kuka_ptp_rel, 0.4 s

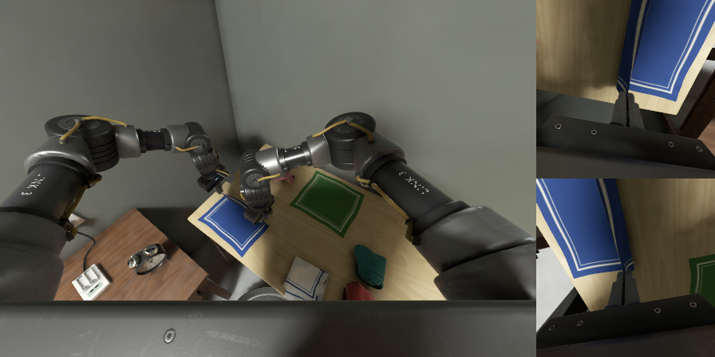R joints 82 -7 -112 90 -71 -10 135, 426 27 868, 4 -2 -100, 80 -60 4, 2. L joints 83 25 -109 84 -65 -6 22, 556 209 867, 4 -2 -100, -80 60 -5, 2. Torso joints 815. Base. Head 0 52. Camera 126 0 1503, 61 0 -79, 0 -100 0

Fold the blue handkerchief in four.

R: PTP_REL {A1 -4.83, A2 -8.56, A3 -2.70, A4 -2.30, A5 -1.76, A6 -4.44, A7 7.38}
R: GRIP(0.0)
L: PTP_REL {A1 -4.89, A2 9.67, A3 0.51, A4 11.26, A5 4.13, A6 -8.72, A7 -0.55}
L: GRIP(0.0)
